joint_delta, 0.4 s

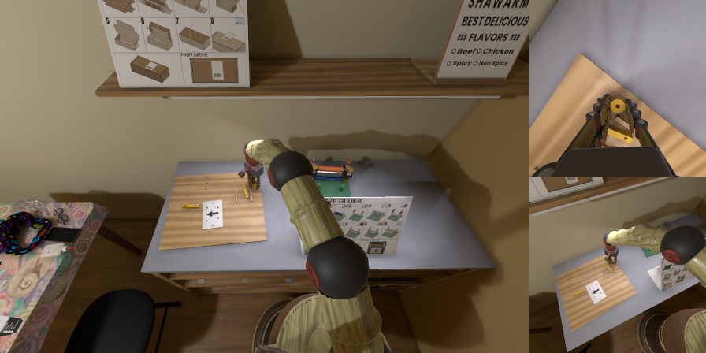R joints -33 50 23 57 0 49 63, 663 406 33, 1 1 -100, -51 -86 -1, 28. Torso joints 268. Base. Camera 54 214 931, 60 13 -79, 22 -98 0

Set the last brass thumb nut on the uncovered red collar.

R500501499499500502500472 B500500500
